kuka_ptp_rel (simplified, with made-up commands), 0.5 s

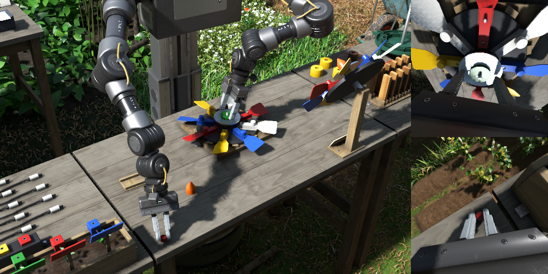R joints 71 31 -112 45 -31 -7 -57, 722 -442 26, 49 -11 -87, -23 -97 0, 18. L joints 80 8 -113 118 -55 -24 -80, 339 -1 96, -1 -29 -96, 100 -4 0, 64. Torso joints 882. Base. Camera 1664 -814 1119, -71 38 -59, 48 88 0

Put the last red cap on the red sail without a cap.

R: PTP_REL {A1 6.19, A2 7.50, A3 1.17, A4 23.32, A5 -5.44, A6 -10.77, A7 3.29}
R: GRIP(0.2)
L: PTP_REL {A1 5.40, A2 9.12, A3 -0.44, A4 10.38, A5 -4.18, A6 1.43, A7 4.33}
